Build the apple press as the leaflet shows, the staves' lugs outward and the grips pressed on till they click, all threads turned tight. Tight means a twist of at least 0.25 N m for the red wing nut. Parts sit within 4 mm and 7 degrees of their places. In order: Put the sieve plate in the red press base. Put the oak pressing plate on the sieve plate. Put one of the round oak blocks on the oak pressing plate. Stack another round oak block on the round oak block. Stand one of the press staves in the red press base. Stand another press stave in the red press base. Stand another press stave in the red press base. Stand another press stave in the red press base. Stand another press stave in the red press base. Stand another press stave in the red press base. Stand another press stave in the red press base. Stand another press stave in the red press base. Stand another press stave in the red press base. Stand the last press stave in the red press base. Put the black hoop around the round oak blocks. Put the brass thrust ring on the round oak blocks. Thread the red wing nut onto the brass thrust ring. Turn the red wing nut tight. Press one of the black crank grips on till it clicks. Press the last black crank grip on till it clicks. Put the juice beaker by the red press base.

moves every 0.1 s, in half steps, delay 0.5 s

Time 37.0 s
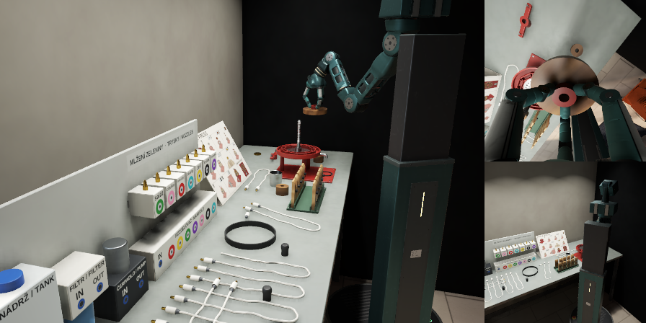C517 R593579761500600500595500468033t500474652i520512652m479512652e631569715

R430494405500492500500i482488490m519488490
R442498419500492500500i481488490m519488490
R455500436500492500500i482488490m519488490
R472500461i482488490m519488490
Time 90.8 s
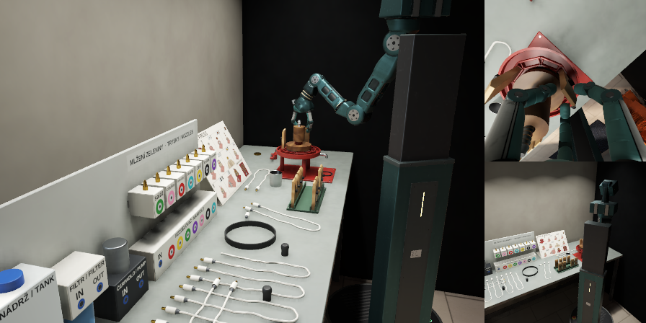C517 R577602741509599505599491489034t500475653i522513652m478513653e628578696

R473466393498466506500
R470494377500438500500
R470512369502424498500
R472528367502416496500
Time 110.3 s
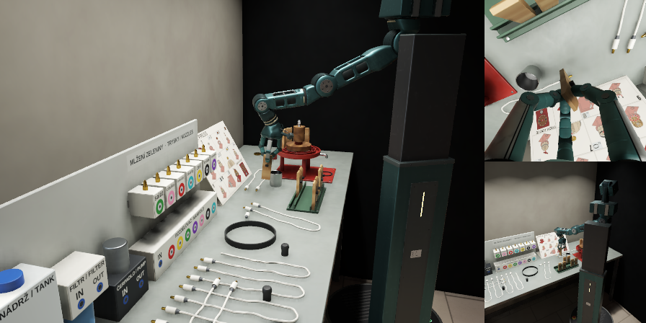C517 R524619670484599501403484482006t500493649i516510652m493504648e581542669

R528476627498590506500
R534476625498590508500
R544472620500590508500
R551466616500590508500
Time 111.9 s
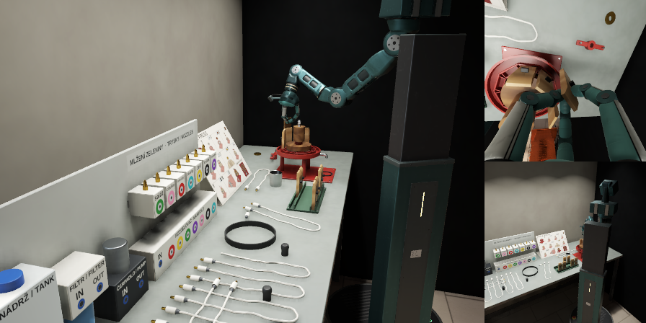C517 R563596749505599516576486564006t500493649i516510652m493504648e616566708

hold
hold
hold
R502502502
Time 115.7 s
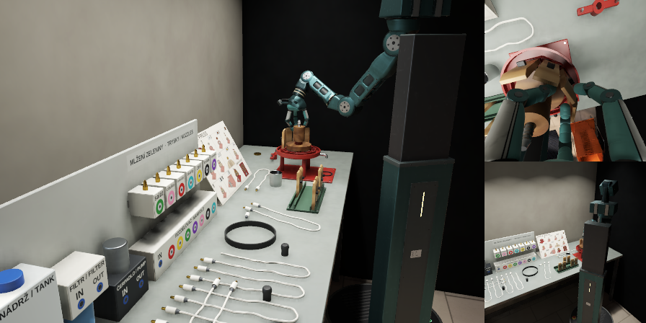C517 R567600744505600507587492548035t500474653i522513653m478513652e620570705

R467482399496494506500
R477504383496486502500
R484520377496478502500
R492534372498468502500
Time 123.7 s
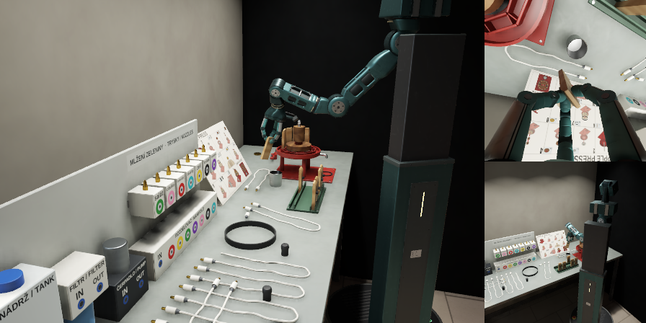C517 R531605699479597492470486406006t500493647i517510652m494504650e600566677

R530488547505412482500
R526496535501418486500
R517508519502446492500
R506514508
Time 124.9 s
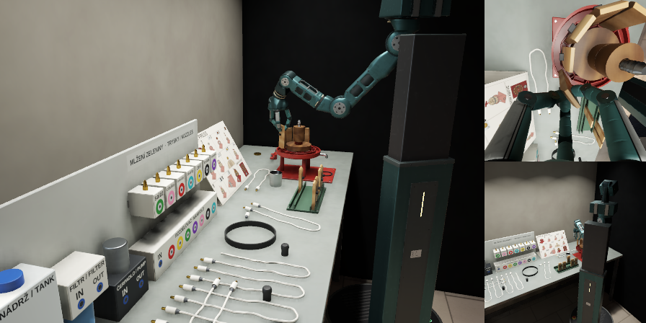C517 R544600720511599500570492429006t500493647i517510652m494504650e606569687

R518504503
R516504503
R512506503
R506508502
hold
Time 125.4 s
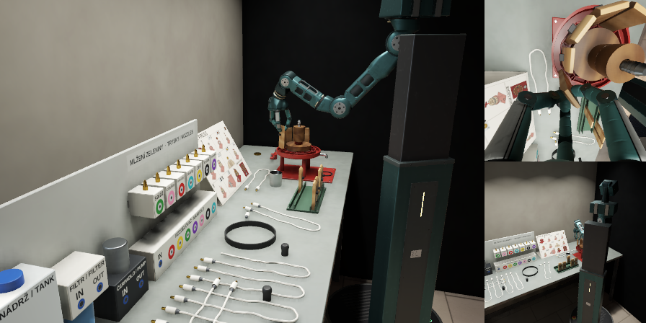C517 R545600721511599500571492430006t500493647i517510652m494504650e607570687

R500502500
hold
hold
hold
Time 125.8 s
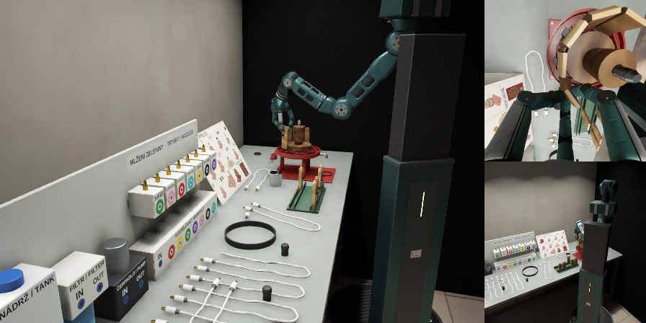C517 R548601721511599500571492430006t500493647i517510652m494504650e609571687

R502502502502500500500
R500504502
R500508500
R500512500
R502514500
R502512500
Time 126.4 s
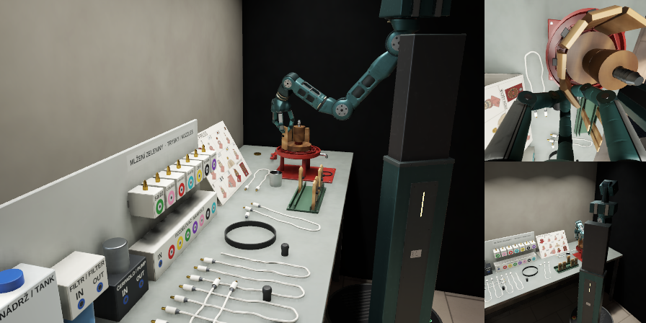C517 R548602722512599500571492430006t500493647i517510652m494504650e609571687

R500512500
R500512500
R500512500
R500510500
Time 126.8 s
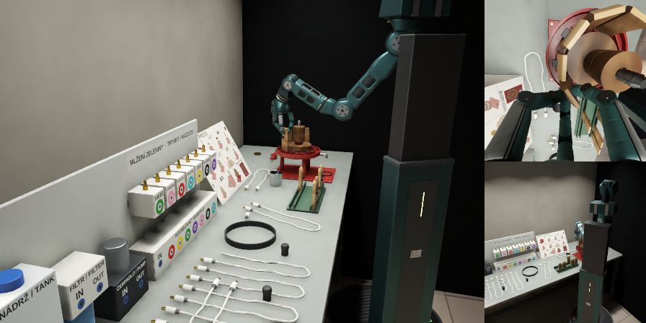C517 R548604722512599500571492430006t500493647i517510652m494504650e610572686

R500508500
hold
hold
Rt500507496m520488484
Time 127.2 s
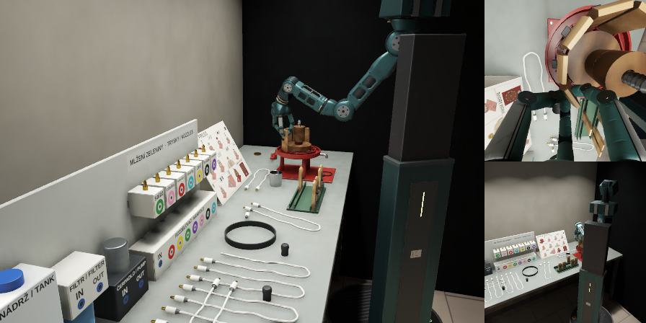C517 R548607722512599500571492430006t500493647i517510652m494504650e611572686

Rt500502499i481489489m512493490
Rt500492504i493496497m498501499
Rt500486505i501501500m489507502
Rt500485506i502501501m487507503
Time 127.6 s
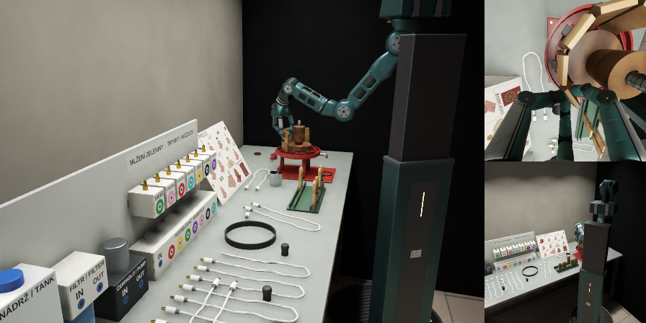C517 R548608721511599501571492430006t500493647i517510652m494504650e611573686

Rt500488504m487507503
Rt500494501i503502500
R500494500t500496500i504502500m495503500
R500488500m498501500
R500480500t500499500
R500474500
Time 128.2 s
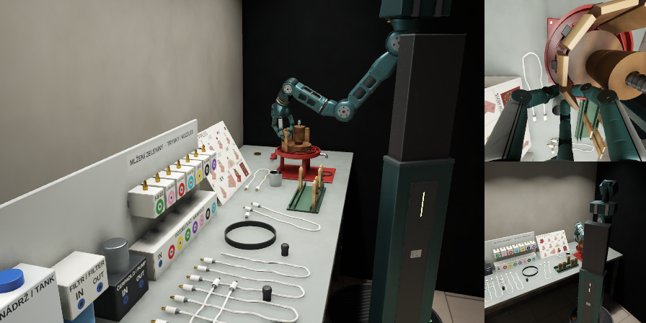C517 R548608722512599501571492430026t500478653i518510653m482510652e611573686

R500464500
R500458506500508502500
R499456526502540504500
R498460548504574504500
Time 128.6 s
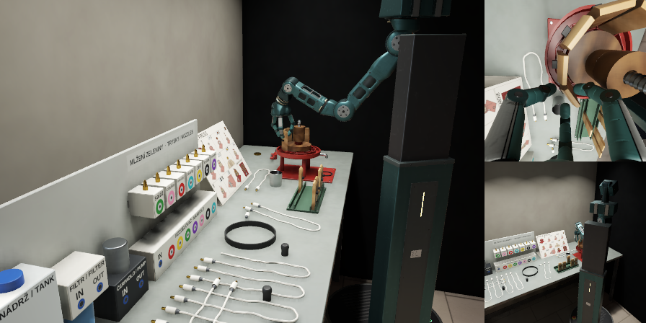C517 R548606722511599501571492430035t500474653i522513653m478513653e610572686

R505470568506592504500
R514480581508594504500
R528492591510594504500
R536500592510592504500
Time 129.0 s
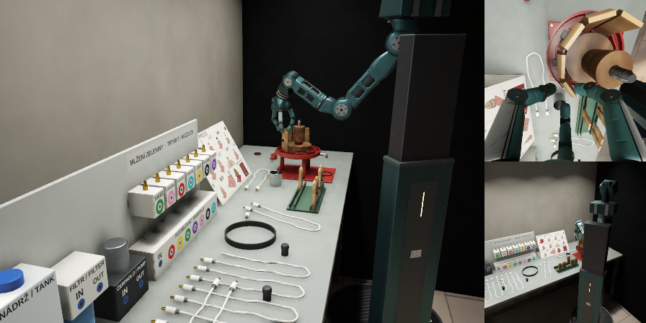C517 R548598723510600500563494423035t500474653i522513653m478513653e608570688

R546510592508592504500
R550516590508594504500
R556528584510594504500
R559538575510594506500
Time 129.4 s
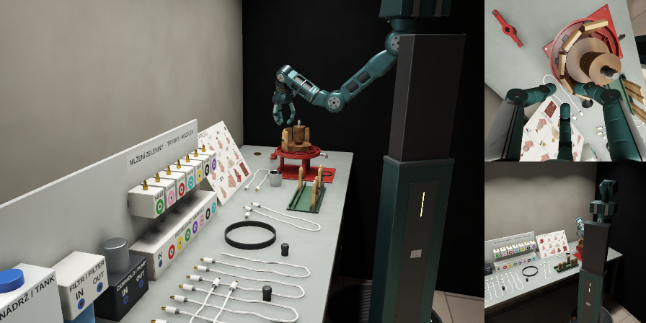C517 R551594742506600500494500400035t500474653i522513653m478513653e601562695

R563548567508594506500
R565554559508594508500
R568558551508592508500
R572562543508592508500
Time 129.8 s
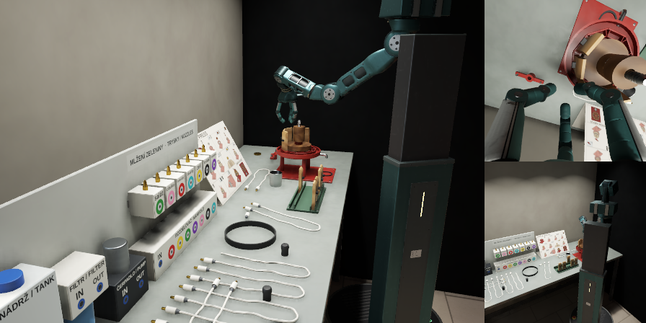C517 R561597758504600502440504420035t500474653i522513653m478513653e600554706

R576560535508594508500
R575560527508594510500
R577558521508596510500
R571550515508586510500
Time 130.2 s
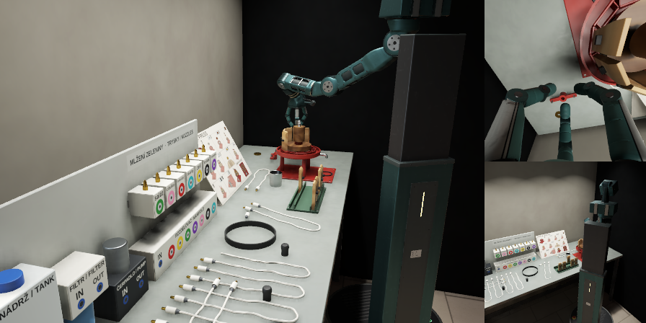C517 R574608770502600505403503474035t500474653i522513653m478513653e604548717

R546530508504554506500
R518512501502520502500
hold
hold
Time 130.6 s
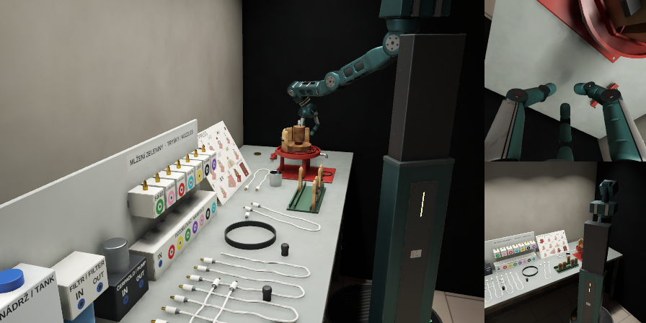C517 R589620776500599510408496540035t500474653i522513653m478513653e611545727

hold
R504502502500506500500
R530520507502536504500
R560538509506572508500
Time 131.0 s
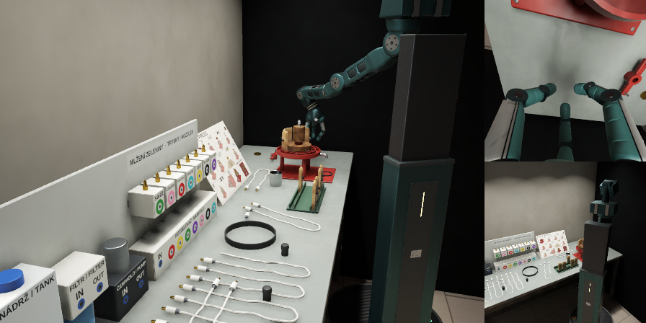C517 R595624777501599512420493560035t500474653i522513653m478513653e616547728

R578548508506590510500
R580546504506594510500
R580540502506594510500
R580534498506594510500
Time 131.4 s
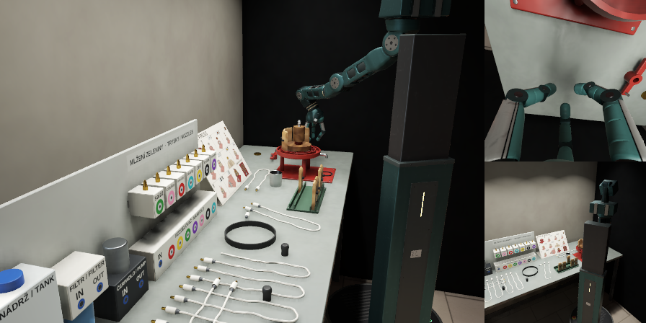C517 R597626778501599513426492567035t500474653i522513653m478513653e617547729

R584522494507594512500
R588514488507594512500
R591504480505594512500
R591496476505594512500
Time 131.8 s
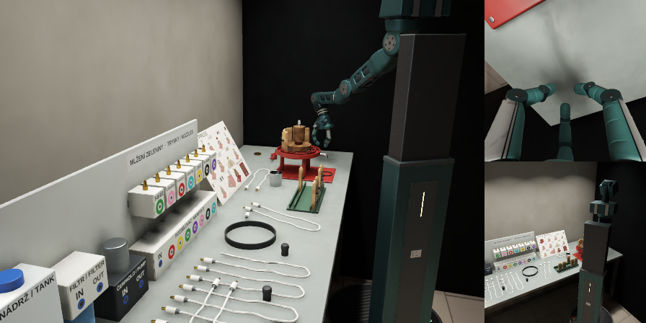C517 R613635779504599516483485597035t500474653i522513653m478513653e632558728

R595488474505594512500
R597484470504594510500
R599478467504592510500
R601474465505592512500
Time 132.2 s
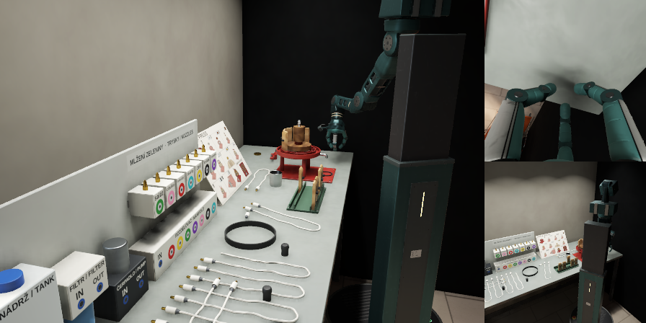C517 R633638776507598516556483581035t500474653i522513653m478513653e647571718

R603470465507594512500
R602470463506594510500
R600468461504594510500
R600466461505594512500
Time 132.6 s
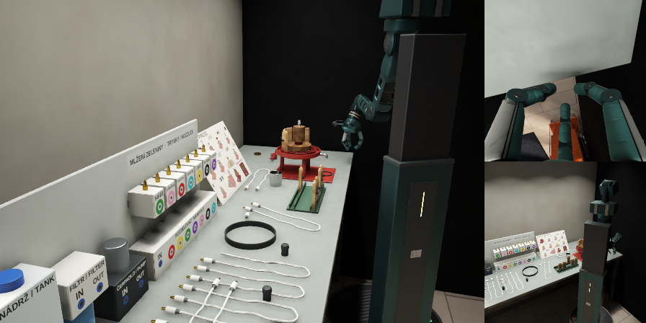C517 R651635771509599514592487536035t500474653i522513653m478513653e658580703

R600466461507592512500
R600468461506592510500
R596468464506594510500
R593470466506594510500
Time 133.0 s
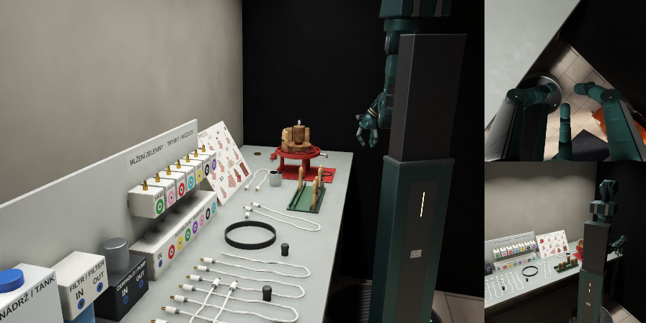C517 R674628762508599511593496463035t500474653i522513653m478513653e664585690

R585472466507592512500
R577476468507592512500
R567480473509592514500
R553484478509586514500
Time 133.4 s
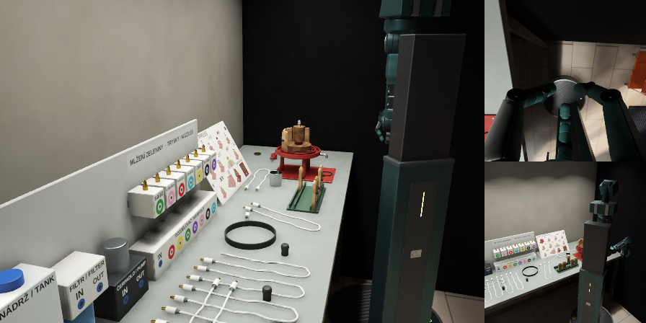C517 R692622755507599511557505418035t500474653i522513653m478513653e665587681

R529490487504556508500
R510496496
hold
hold
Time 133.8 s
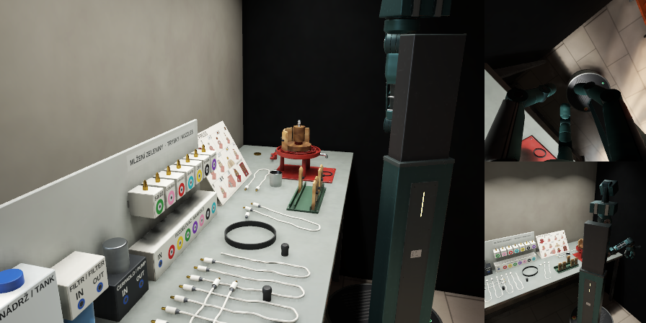C517 R708616749505599512494513401035t500474653i522513653m478513653e665587678

R500500500500500500500
R500500500
B498500505
B494500513
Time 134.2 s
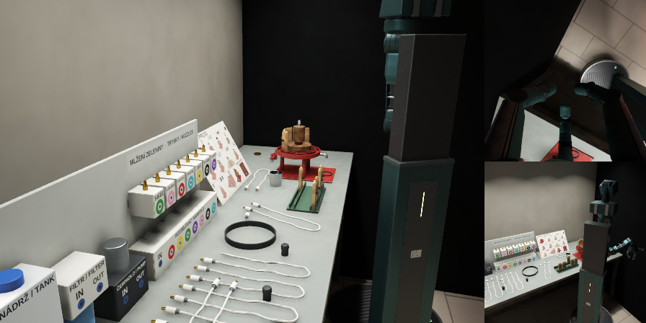C517 R712615747504599513469514406035t500474653i522513653m478513653e665587677

B490500524
B486500535
R498498498 B482499545
B478499553
B475499561
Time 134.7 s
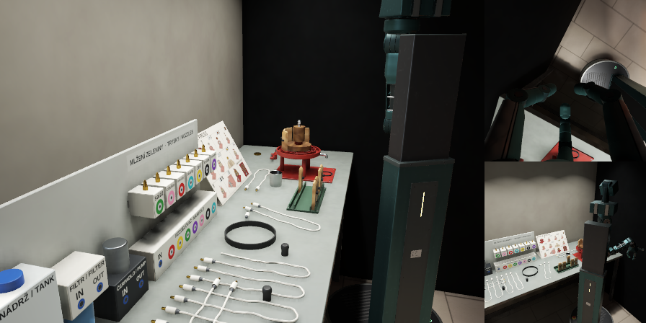C517 R711615747504599513470514406035t500474653i522513653m478513653e665587676

B472498567
R500500500500498500500 B469498575
B466497580
B465497584
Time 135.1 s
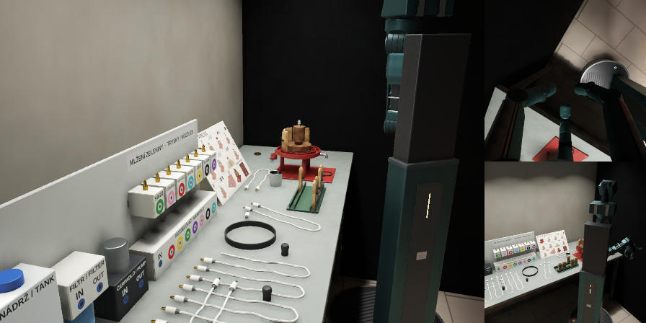C517 R702615746503599514480514403035t500474653i522513653m478513653e663587670

B464497587
B463497587
B463496588
B463496588
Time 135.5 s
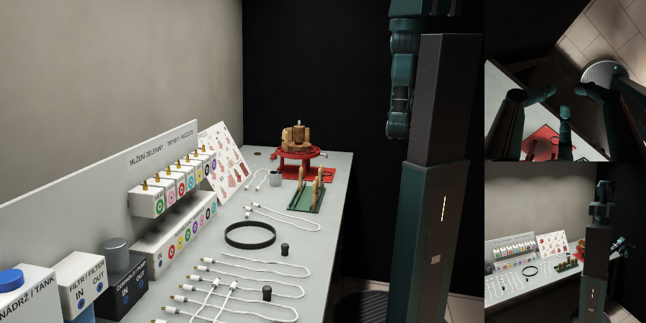C517 R687615741500599514499514401035t500474653i522513653m478513653e662587658

B464496585
B465497580
B467497576
B469497570
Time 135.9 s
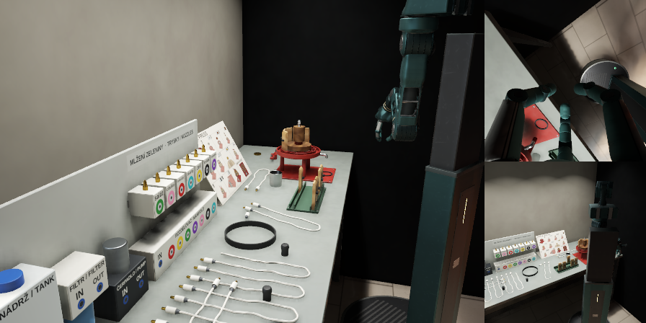C517 R668615730497599514523514404035t500474653i522513653m478513653e664587644

B472497565
B475498557
R501500502 B478498549
B482498540
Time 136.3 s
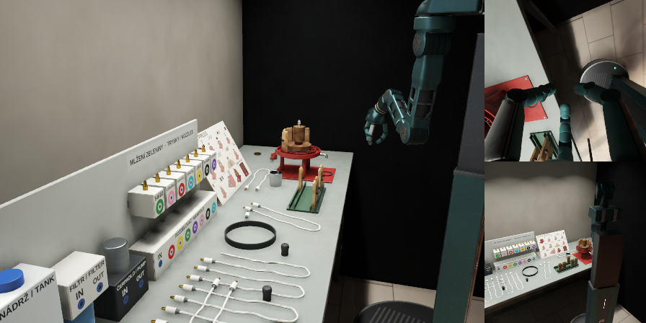C517 R652615715494599512545514412035t500474653i522513653m478513653e669587631

B486498532
B490499523
B494499514
R499502503500502500500 B499499508
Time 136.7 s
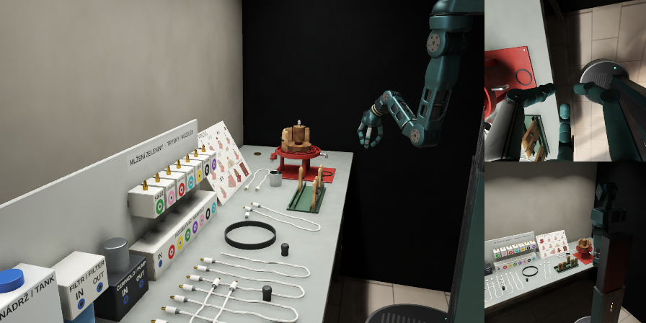C517 R643615702492599511561514422035t500474653i522513653m478513653e675587623

B507499513
B515499527
R494500499 B524500546
B532501562
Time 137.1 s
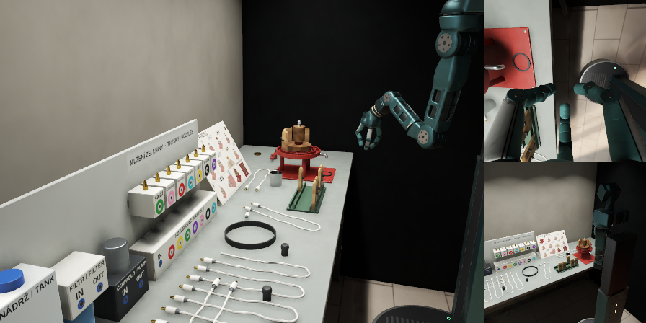C517 R641615695491599510567514427035t500474653i522513653m478513653e678587619

B538502573
R493502499 B542502580
R495500498500498500500 B544503584
R499500498 B545503585
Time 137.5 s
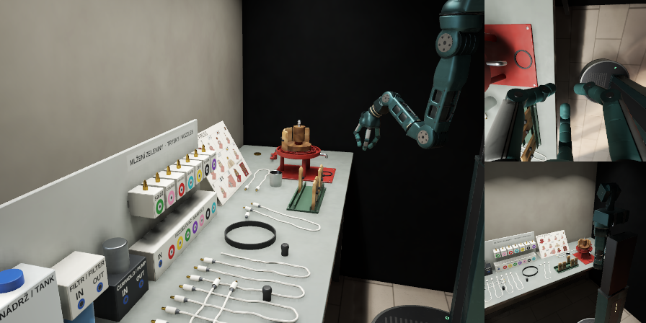C517 R635615694490599510569514429035t500474653i522513653m478513653e673587620

B543504582
B539503574
B533503563
R504498499 B526502549
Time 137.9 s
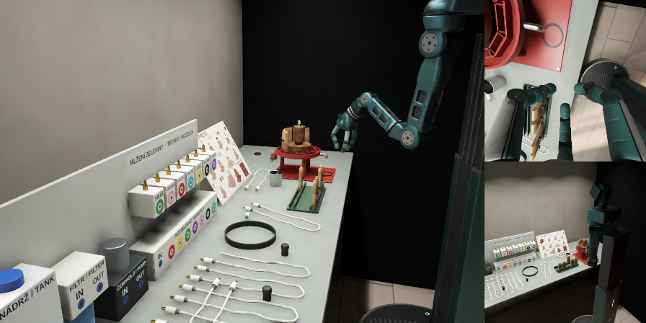C517 R602615683489599508581514443035t500474653i522513653m478513653e653587617

B518502534
B509501516
R506498504
R506498506
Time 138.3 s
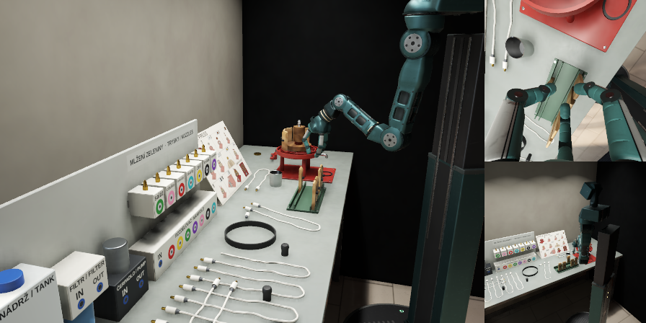C517 R570615665487599505592514462035t500474653i522513653m478513653e635587611

R504498504500502500500
hold
R496500498500500500500
hold
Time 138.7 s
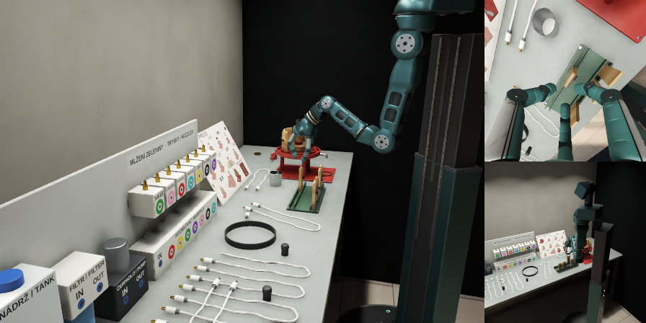C517 R559615655487599504594514470035t500474653i522513653m478513653e630587608

hold
R502500500
hold
hold
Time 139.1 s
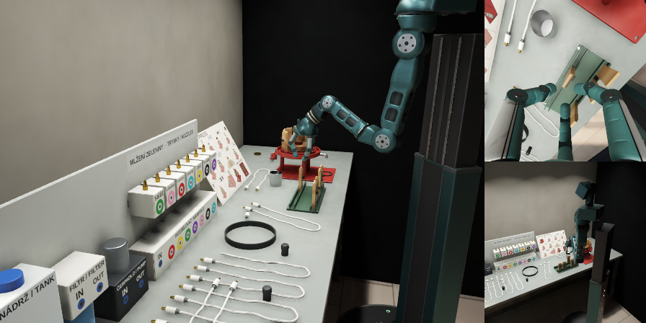C517 R561615656487599504594514469035t500474653i522513653m478513653e630587609

R508522504 B500500500
R516544505
R516558505
R508556502
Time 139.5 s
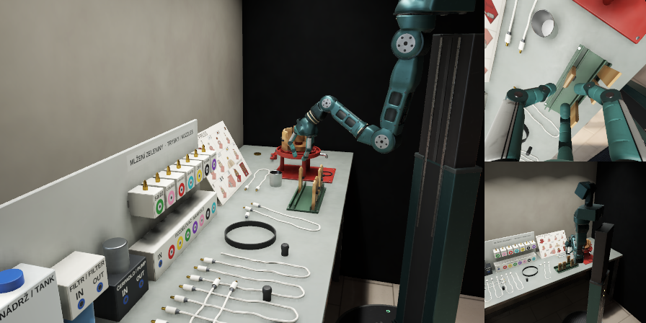C517 R561615656487599504594514469035t500474653i522513653m478513653e630587609

R502548500
R500538500
R498526500
R498520500t500504500i497498500m503498500
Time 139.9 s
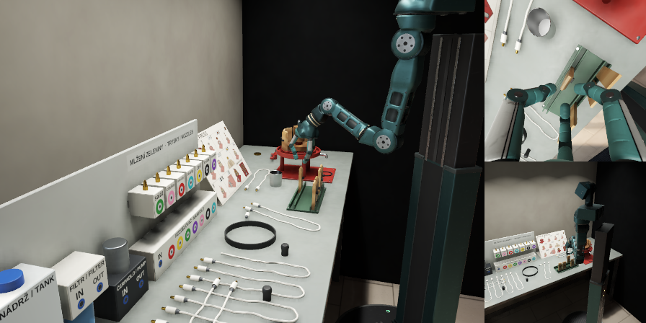C517 R562621657487599504594514469035t500474653i522513653m478513653e633588606

R500514500t500506500i495497500m505497500
R502510500t500506500
Rt500502499i498499499m502499499
Rt500507497i491495496m509495496
